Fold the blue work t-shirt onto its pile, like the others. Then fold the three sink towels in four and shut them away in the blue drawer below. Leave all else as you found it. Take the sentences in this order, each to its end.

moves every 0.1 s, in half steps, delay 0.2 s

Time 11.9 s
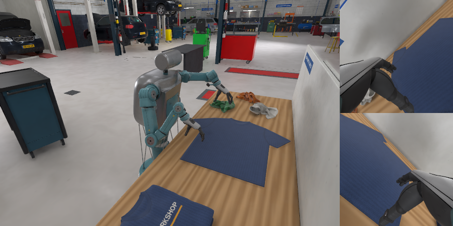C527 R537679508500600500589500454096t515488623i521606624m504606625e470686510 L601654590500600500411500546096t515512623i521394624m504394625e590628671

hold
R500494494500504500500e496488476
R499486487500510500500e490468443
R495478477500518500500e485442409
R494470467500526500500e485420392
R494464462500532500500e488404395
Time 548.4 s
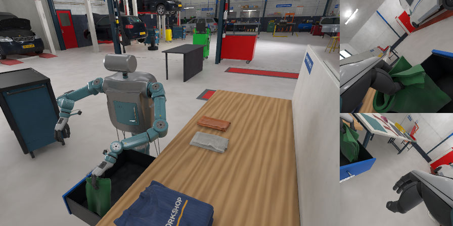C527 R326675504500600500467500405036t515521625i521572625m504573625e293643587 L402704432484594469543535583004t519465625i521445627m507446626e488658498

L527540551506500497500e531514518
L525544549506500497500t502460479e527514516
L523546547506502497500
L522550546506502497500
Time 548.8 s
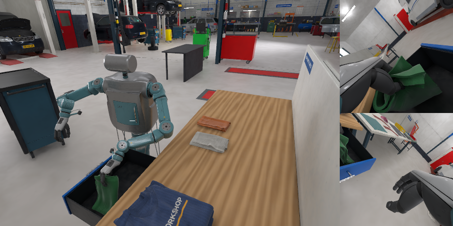C527 R326675504500600500467500405036t515521625i521572625m504573625e293643587 L408713444486595473543531585004t519465625i521445627m507447626e494661502

L522550543506500497500
L522554540506500497500
L519556537504500496500
L519560534504500496500e504518518
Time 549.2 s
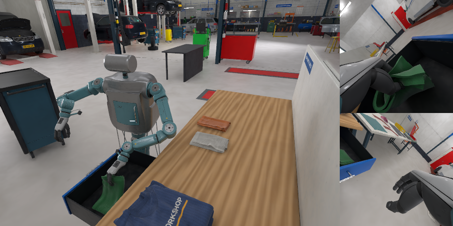C527 R326675504500600500467500405036t515521625i521572625m504573625e293643587 L413723453487596476544527585004t519465625i521445627m507447626e498666507

L516560531506500497500
L514558526506500497500
L510552521506500497500
L507542516
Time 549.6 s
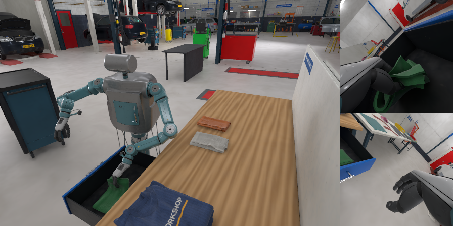C527 R326675504500600500467500405036t515521625i521572625m504573625e293643587 L417736460489597479545523586005t519465625i521445627m507447626e499670511

L505530511
L503516506501500499500
hold
hold
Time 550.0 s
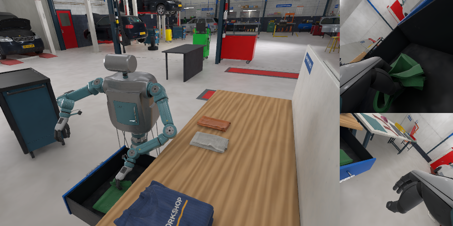C527 R326675504500600500467500405036t515521625i521572625m504573625e293643587 L418744464490598481545521587005t519465625i521445626m507447626e498673514

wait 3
L500500497
hold
hold
L500502500
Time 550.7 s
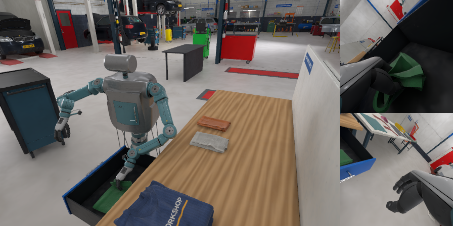C527 R326675504500600500467500405036t515521625i521572625m504573625e293643587 L418744463491598482545521587005t519465625i521445626m507447626e498673514

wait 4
L500500503t501463481i498527486m498513493
L501500504t499481492i499510495m498500498
L503500506t497509499i500485499m498480500
L504500507t497522499i500475499m500475500
L504498504t497526500i501474499m500477500
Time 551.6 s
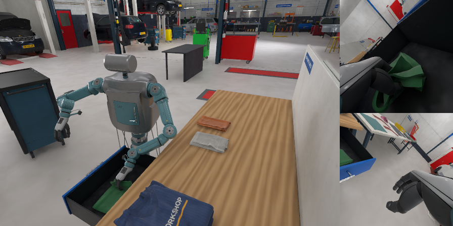C527 R326675504500600500467500405036t515521625i521572625m504573625e293643587 L418744464491598482545521587006t518466625i521444626m504445626e498673514

L504498504t498522500i501480499m500484499
L503498506t499508500i500493500m500493500
L503500506t500501500
L503500506t500498500i500502500
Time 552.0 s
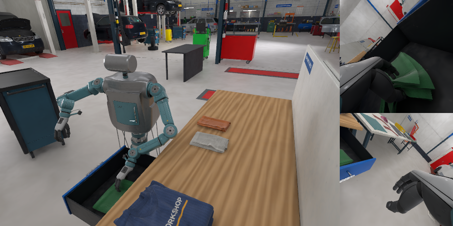C527 R326675504500600500467500405036t515521625i521572625m504573625e293643587 L419744465491598482545520587058t515490624i521416625m504418625e500673515

L503498506
L503498506
L503500506
L503500506
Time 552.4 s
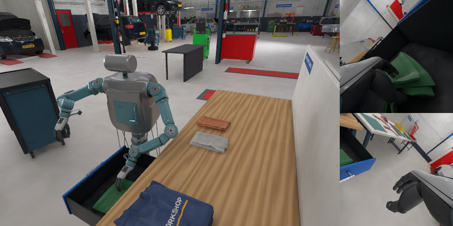C527 R326675504500600500467500405036t515521625i521572625m504573625e293643587 L420744467491598482545520587057t515489624i521418625m504417626e501673515

L503498506
hold
L501500501
Le500496494
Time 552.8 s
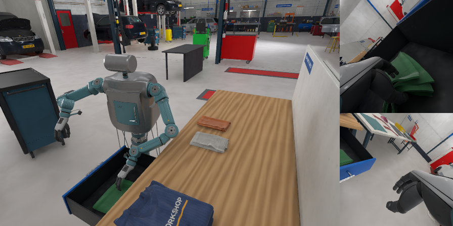C527 R326675504500600500467500405036t515521625i521572625m504573625e293643587 L420744468491598482545520587057t515489624i521418625m504417626e501673516

hold
hold
hold
hold
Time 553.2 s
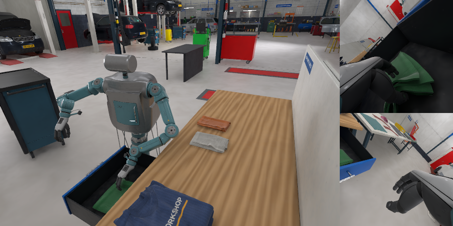C527 R326675504500600500467500405036t515521625i521572625m504573625e293643587 L420744468491598482545520587057t515489624i521418625m504417626e501673515

hold
L507498513
L515496527504500499500
L522490543509500497500
L525480549511500495500
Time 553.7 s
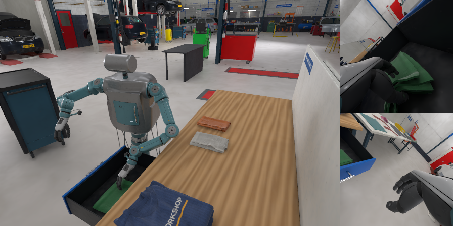C527 R326675504500600500467500405036t515521625i521572625m504573625e293643587 L422743471491598483545519587057t515489624i521418625m504417626e503672516

L516462534513500493500
L507446513511500495500e515468478
L500434500509500497500e512466472
L497430497507500496500e508468473
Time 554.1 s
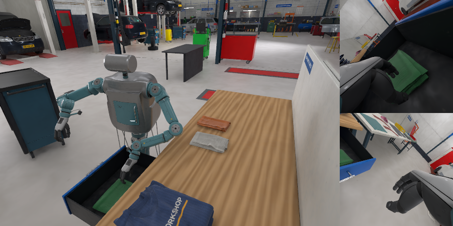C527 R326675504500600500467500405036t515521625i521572625m504573625e293643587 L426736478495599491546511588057t515489624i521418625m504417626e509668514

L495430489506498497500
L489432480504496499500
L488436476
L485436473503498497500
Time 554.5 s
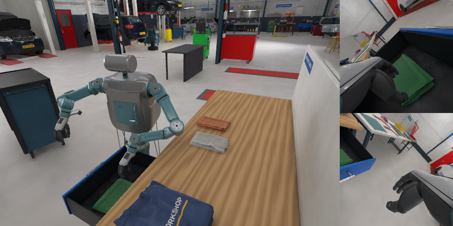C527 R326675504500600500467500405036t515521625i521572625m504573625e293643587 L424721476497600495545506589057t515489624i521418625m504417626e509662509

L486436474503496497500
L486436477504496499500e485472473
L490434481503496500500e489470474
L496432484501494499500
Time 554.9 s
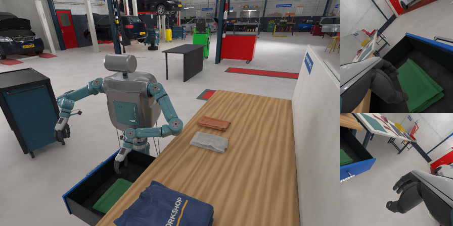C527 R326675504500600500467500405036t515521625i521572625m504573625e293643587 L422708471498600497543504590057t515489624i521418625m504417626e506657504

L499434487501494499500
L499434487503496500500
L500438489504496499500
L502444490503496497500
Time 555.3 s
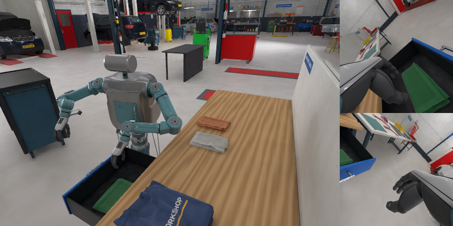C527 R326675504500600500467500405036t515521625i521572625m504573625e293643587 L421693468498600498539502592057t515489624i521418625m504417626e505652500

L503456494501496499500
L503468497
L503482497500498500500
hold
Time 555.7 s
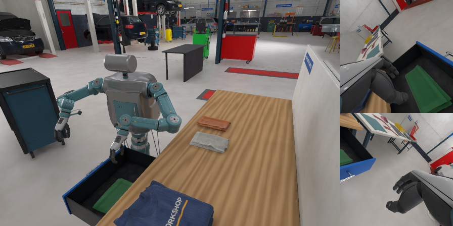C527 R326675504500600500467500405036t515521625i521572625m504573625e293643587 L422683466499600500537500593057t515489624i521418625m504417626e503648497

hold
hold
B500499502
B500498507
B499497514
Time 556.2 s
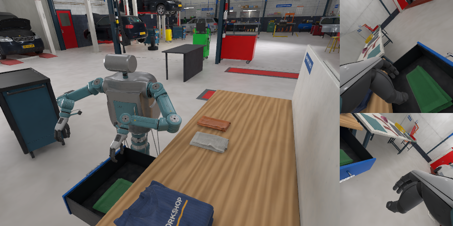C527 R326675504500600500468500405036t515521625i521572625m504573625e293643587 L422683466499600500536500593057t515489624i521418625m504417626e503647497

B499496521
B498494528
B498492535
B498490542
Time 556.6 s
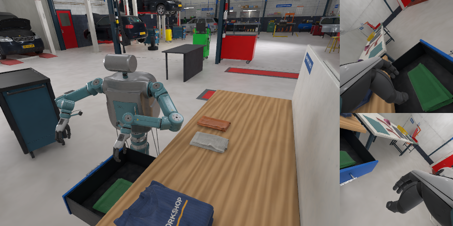C527 R331675499500600500474500404036t515521625i521572625m504573625e293643579 L429683467499600500531500595057t515489624i521418625m504417626e508648503

B498489548
B497488553
B497487559
B497486564
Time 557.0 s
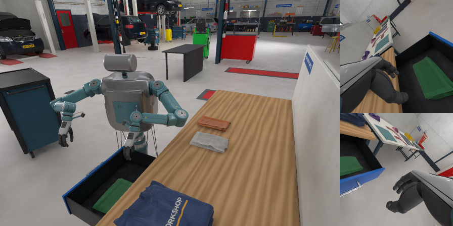C527 R342675489500600500488500401036t515521625i521572625m504573625e293643562 L444683471499600500516500599057t515489624i521418625m504417626e517648519

B497485568
B497484571
B497483575
B497483577
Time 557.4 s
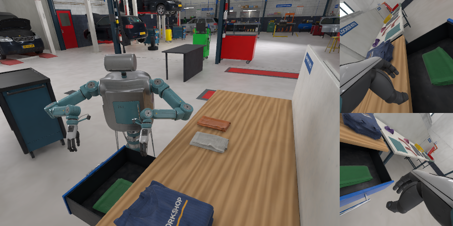C527 R361675477500600500509500400036t515521625i521572625m504573625e298643538 L464683481499600499495501600057t515489624i521418625m504417626e526648543

B497482579
B497482580
B496482581
B496482581
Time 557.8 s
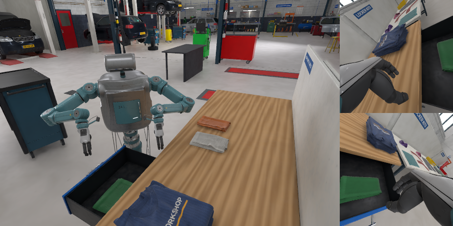C527 R386675468500600500533500406036t515521625i521572625m504573625e309643512 L485683497500600499471501596057t515489624i521418625m504417626e530648572

B497482581
B497482579
B497483577
B497483574
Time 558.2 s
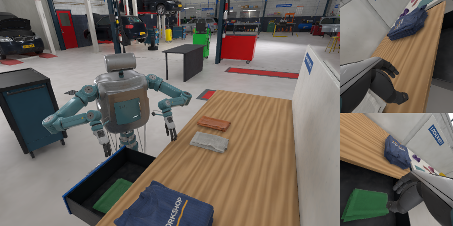C527 R414675466500600500556500417036t515521625i521572625m504573625e328643489 L502683519500600499448501585057t515489624i521418625m504417626e526648603

L500500500 B497484571
B497485567
B497486562
B497487557
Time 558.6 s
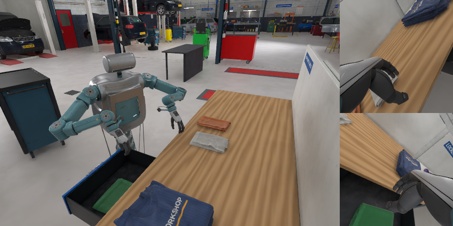C527 R437675470500600500573500431036t515521625i521572625m504573625e349643473 L511683541500600499430501572057t515489624i521418625m504417626e517648628

B497489553
B498490547
B498491540
B498492534
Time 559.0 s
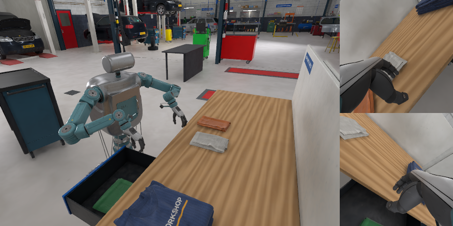C527 R454675476500600500583500445036t515521625i521572625m504573625e366643465 L515683559500600499419501559057t515489624i521418625m504417626e506648646

B499494527
B499496520
B499497513
hold
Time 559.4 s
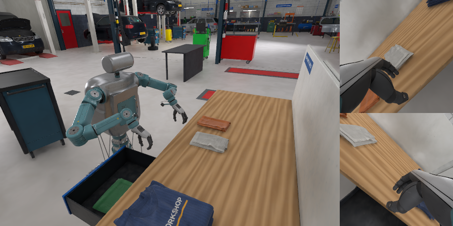C527 R462675480500600500588500452036t515521625i521572625m504573625e376643462 L516683568500600499414500552057t515489624i521418625m504417626e499648654

hold
hold
hold
hold
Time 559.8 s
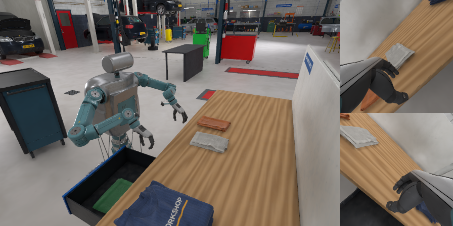C527 R463675481500600500588500453036t515521625i521572625m504573625e376643461 L516683569500600499414500551057t515489624i521418625m504417626e498648654

L517500481t500501500i500498500m500499499
L536502457499498499500t500506500i500493500m500493499
L556506435499496496500
L568510423497496494500m500495500
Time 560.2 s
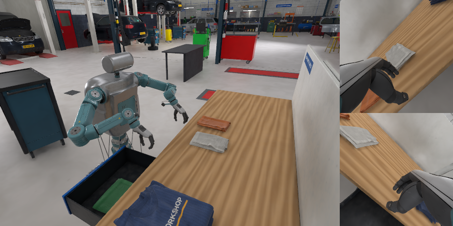C527 R463675481500600500588500453036t515521625i521572625m504573625e376643461 L520683565500600499414501550060t515490624i521416625m504416625e499648650

L571514426497496494500
L566518433497496494500
L563524445497496494500e498496441
L557530456497496494500e497496450
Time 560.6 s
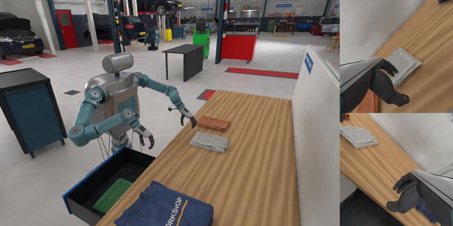C527 R463675481500600500588500453036t515521625i521572625m504573625e376643461 L534686549503600498412504548069t515495624i521411625m504411625e500648634

L550542468
L541552477
L530552485
L520544492
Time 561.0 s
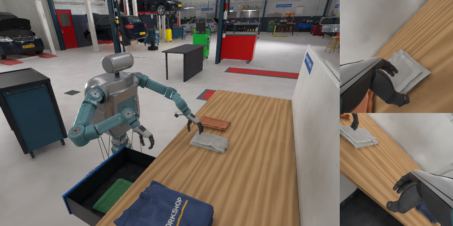C527 R463675481500600500588500453036t515521625i521572625m504573625e376643461 L545694542505600497411506546069t515495624i521411625m504411625e498649625

L509526497
L501510499
hold
hold
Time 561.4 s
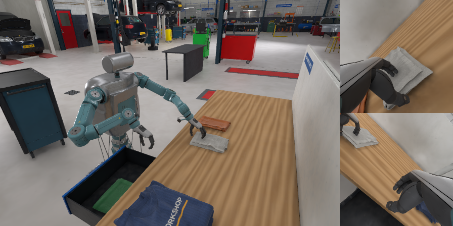C527 R463675481500600500588500453036t515521625i521572625m504573625e376643461 L547700541506600497412506546069t515495624i521411625m504411625e497650622

L501502501
L501506501499500499500
L501510501
L500512500
hold
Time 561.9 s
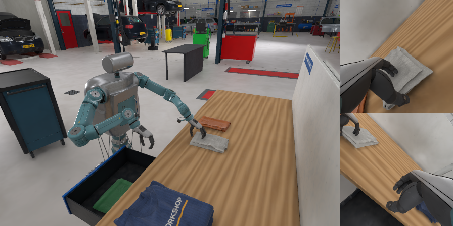C527 R463675481500600500588500453036t515521625i521572625m504573625e376643461 L547701541507600496412508546069t515495624i521411625m504411625e496651623

hold
L500502500
hold
L500504500
hold
Lm500500501
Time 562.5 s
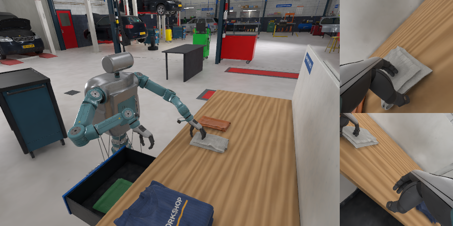C527 R463675481500600500588500453036t515521625i521572625m504573625e376643461 L547702541507600496412508546069t515495624i521411625m504411625e496652622

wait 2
L494502503
L481504510
L470504515i499500501
L467504518
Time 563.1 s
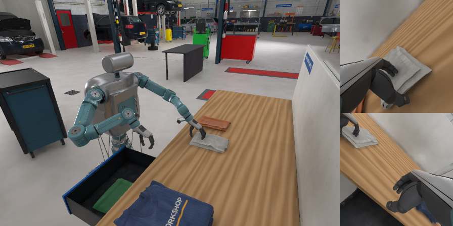C527 R463675481500600500588500453036t515521625i521572625m504573625e376643461 L546702541507600496412508546070t515495624i521410625m504410626e496652624

L467506518
L467506518
L466506516i500502500m500502499
L466506516m500503499
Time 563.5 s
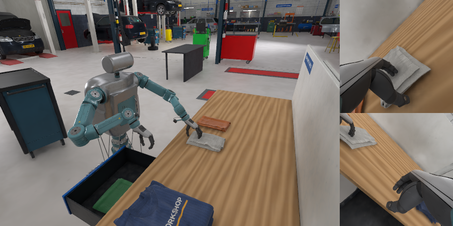C527 R463675481500600500588500453036t515521625i521572625m504573625e376643461 L539702545507600496412508546071t515495624i521409626m504409626e496655630

L466506519
L466506519
L466506519i501502499m501503500
L466506516
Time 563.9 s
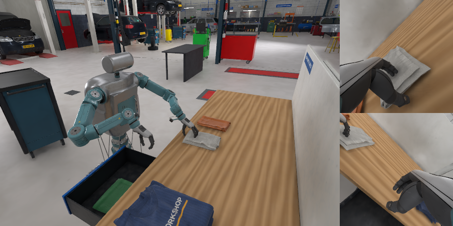C527 R463675481500600500588500453036t515521625i521572625m504573625e376643461 L532703548508600496412509546071t515495624i521410626m504410625e495657635

L466508516
L466508516i500502500
L466506519m500503501
L466506519
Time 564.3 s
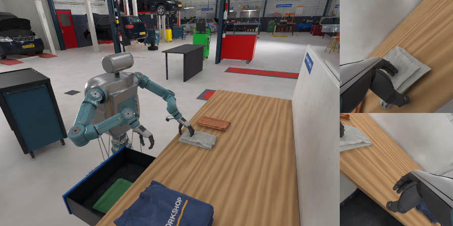C527 R463675481500600500588500453036t515521625i521572625m504573625e376643461 L525703552508600496412509546070t515495624i522410625m505410625e494659639

L464508518i500503501
L464508518
L473508515i499503501m499504500
L486508508
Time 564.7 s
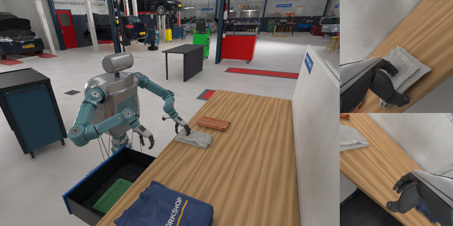C527 R463675481500600500588500453036t515521625i521572625m504573625e376643461 L519703555508600496412509546070t515495624i522410625m505410625e493661643

hold
L497508503
hold
L497508503501500501500
L496510504500500497500
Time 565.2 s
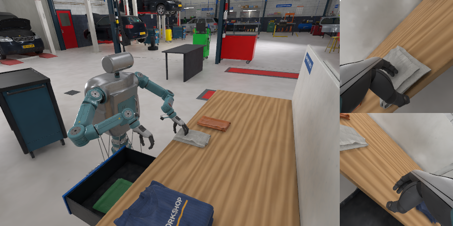C527 R463675481500600500588500453036t515521625i521572625m504573625e376643461 L517703556508600496412509546070t515495624i521411626m504410625e493661644

L491512506496500490500i500502500
L489516508492500483500
L484518510489500477500m501504500
L484518510488498476500
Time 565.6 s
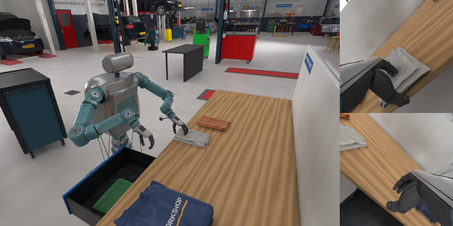C527 R463675481500600500588500453036t515521625i521572625m504573625e376643461 L516704557516598492413518546070t515495624i521411626m504411625e491663646

L483518508486498474500
L483518508486500474500e480520519
L484520510488500473500
L486520508488500473500
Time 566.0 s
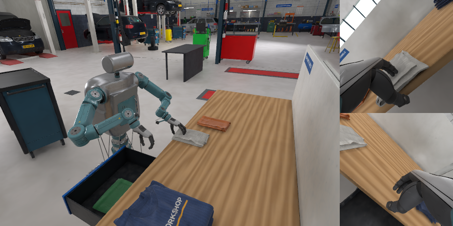C527 R463675481500600500588500453036t515521625i521572625m504573625e376643461 L514706558535592482418539542070t515495624i521411626m504411625e486668651

L484520507486500474500i501502499
L484518507486500474500
L484518507486502474500
L483518508488502473500
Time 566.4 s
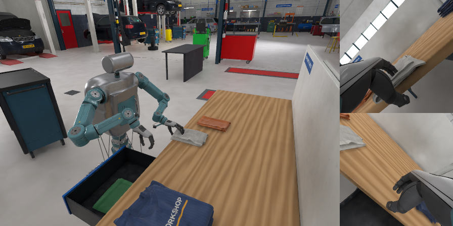C527 R463675481500600500588500453036t515521625i521572625m504573625e376643461 L512709559553581473428559537070t515495624i522410625m505411625e481673653

L483518508488500473500i500503501
L483516508486500474500m499504500e480516497
L483516508488500479500i499503501
L486512505492500483500
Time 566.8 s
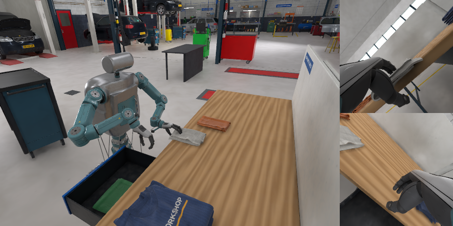C527 R463675481500600500588500453036t515521625i521572625m504573625e376643461 L509711561567566466442575530070t515495624i522410625m504410625e476677654

L487510504495500489500
L494508503497500494500
hold
hold
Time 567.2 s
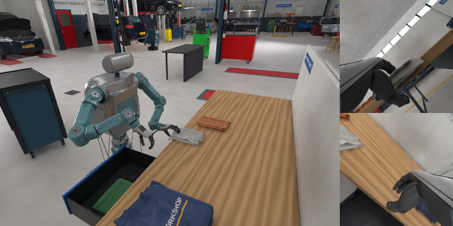C527 R463675481500600500588500453036t515521625i521572625m504573625e376643461 L507711562573557463449582526070t515495624i521410625m504410626e474679653

Li500504500
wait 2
Lm501505499
hold
Lt500498500i500505500m501503499
L499504501t500494500i500507500m500501500
L500500500i500506500m500500501
L500498500t500494500i500501500
L501498499t500495500
L501498499t500496500
